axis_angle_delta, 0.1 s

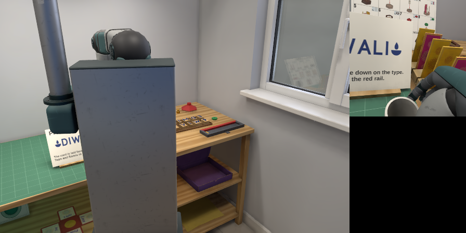R 440 192 83, 8 46 -88, 99 -17 0, 29, tips 15 15 125, 15 74 125, 6 44 66. Base. Camera -756 -81 729, 93 -5 -37, -6 -100 -1

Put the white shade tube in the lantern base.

position: 0.0 0.0 3.5; gripper: 1.5; thumb: 0.1 1.6 -0.2; index: 0.1 -1.6 -0.3; middle: 0.0 0.0 -0.2
base: 0.0 0.0 0.0
